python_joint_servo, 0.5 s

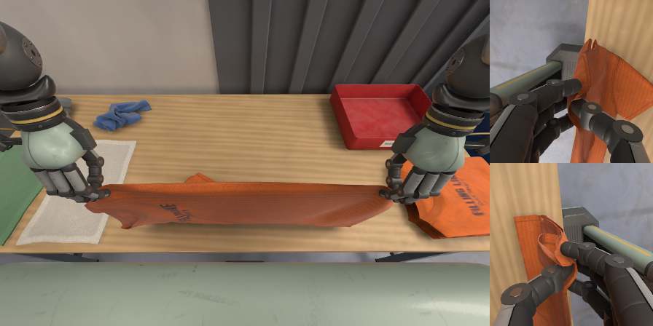R joints 153 59 -136 139 -83 44 -24, 290 -303 1115, -29 0 -96, -96 -1 29, 0, tips 0 -7 145, 23 -2 144, 0 11 148, -23 -1 144. L joints 154 57 -133 139 -84 47 -22, 285 294 1130, -30 0 -95, 95 0 -30, 0, tips 0 8 145, 23 1 144, 0 -10 148, -23 -1 145. Torso joints 768. Base. Head 0 57. Camera 122 0 1481, 54 0 -84, 0 -100 0
right.servo_j([2.678, 1.022, -2.367, 2.423, -1.456, 0.760, -0.413])
right.gripper.move(0.000)
right.move_thumb(0.000, -0.007, 0.145)
right.move_index(0.023, -0.002, 0.144)
right.move_middle(0.000, 0.011, 0.148)
right.move_ring(-0.023, -0.001, 0.144)
left.servo_j([2.680, 1.000, -2.314, 2.427, -1.467, 0.821, -0.377])
left.gripper.move(0.000)
left.move_thumb(0.000, 0.008, 0.145)
left.move_index(0.023, 0.001, 0.144)
left.move_middle(0.000, -0.010, 0.148)
left.move_ring(-0.023, -0.001, 0.145)
torso.move(0.768)
base.move(0.000, 0.000, 0.000)
head.move(0.000, 1.000)

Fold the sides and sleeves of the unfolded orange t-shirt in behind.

right.servo_j([2.677, 1.022, -2.367, 2.423, -1.457, 0.760, -0.414])
right.move_thumb(0.000, 0.008, 0.137)
right.move_index(0.023, -0.004, 0.143)
right.move_middle(0.000, -0.002, 0.143)
right.move_ring(-0.023, -0.003, 0.142)
left.move_thumb(0.000, -0.006, 0.137)
left.move_index(0.023, 0.003, 0.143)
left.move_middle(0.000, 0.003, 0.143)
left.move_ring(-0.023, 0.004, 0.143)
